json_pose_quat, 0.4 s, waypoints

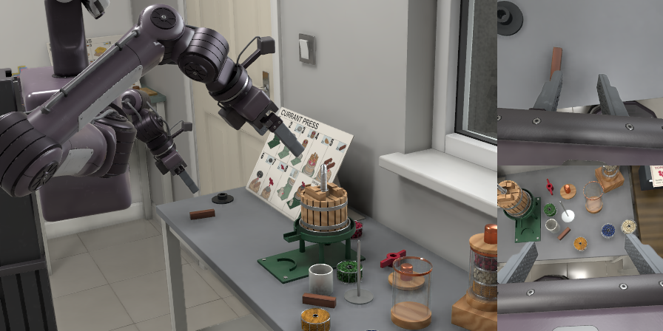R 351 -359 435, 63 14 -77, 14 -99 -7, 110. L 357 323 118, 50 -5 -87, -6 -100 2, 43. Base. Camera -61 -1411 769, 30 90 -32, 94 -34 -5
{"right": {"position": [0.351, -0.359, 0.435], "rotation": [0.058, -0.938, -0.052, -0.337], "gripper": 0.110}, "left": {"position": [0.357, 0.323, 0.118], "rotation": [0.019, 0.966, -0.026, 0.258], "gripper": 0.043}, "base": [0.000, 0.000, 0.000]}

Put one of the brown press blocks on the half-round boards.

{"left": {"position": [0.346, 0.369, 0.064], "rotation": [0.013, 0.949, -0.047, 0.311]}}
